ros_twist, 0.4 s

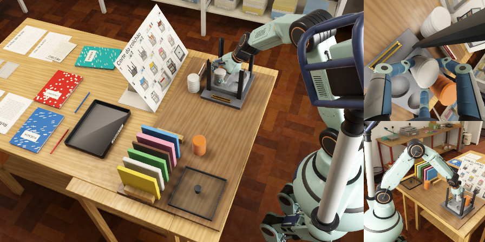R 550 -132 105, 46 10 -88, 51 -84 17, 46, tips 0 -31 146, 27 16 146, -27 16 146. Base. Camera -40 807 1257, 40 -44 -80, -79 -61 -6

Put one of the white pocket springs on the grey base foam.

twist: {linear: {x: 0.000, y: 0.000, z: 0.000}, angular: {x: 0.00, y: 0.00, z: 0.00}}
gripper: {position: 0.057}
thumb: {thumb_x: 0.000, thumb_y: -0.032, thumb_z: 0.005}
index: {index_x: 0.034, index_y: 0.018, index_z: 0.006}
middle: {middle_x: -0.038, middle_y: 0.022, middle_z: 0.007}
cmd_vel: {linear: {x: 0.000, y: 0.000}, angular: {z: 0.000}}
